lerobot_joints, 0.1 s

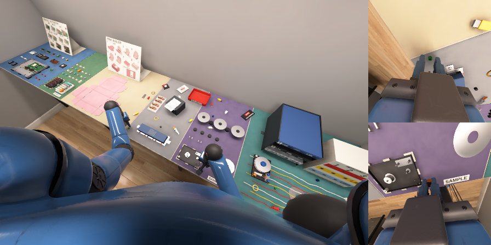R joints -30 -17 127 0 -111 53, 289 -95 71, 0 -1 -100, -38 -92 1, 11. L joints 34 24 73 0 -97 4, 493 495 33, -1 0 -100, 61 -79 0, 26. Torso joints 730. Base. Camera 99 10 821, 52 7 -85, 14 -99 0
{"right_j1.pos": -30.4, "right_j2.pos": -16.7, "right_j3.pos": 127.5, "right_j4.pos": -0.4, "right_j5.pos": -111.0, "right_j6.pos": 52.8, "right_grip.pos": 12, "left_j1.pos": 34.1, "left_j2.pos": 23.9, "left_j3.pos": 72.7, "left_j4.pos": -0.1, "left_j5.pos": -96.9, "left_j6.pos": 3.7, "left_grip.pos": 28, "t1.pos": 730.0, "forward.pos": 0.0, "left.pos": 0.0, "turn_left.pos": 0.0}

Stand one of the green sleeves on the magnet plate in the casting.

{"right_j1.pos": -38.2, "right_j2.pos": -13.3, "right_j3.pos": 122.4, "right_j4.pos": -0.1, "right_j5.pos": -109.2, "right_j6.pos": 58.4, "right_grip.pos": 7, "left_j1.pos": 33.9, "left_j2.pos": 23.6, "left_j3.pos": 72.6, "left_j4.pos": -0.2, "left_j5.pos": -96.4, "left_j6.pos": 3.9, "left_grip.pos": 28, "t1.pos": 730.0, "forward.pos": 0.1, "left.pos": 0.1, "turn_left.pos": 0.0}
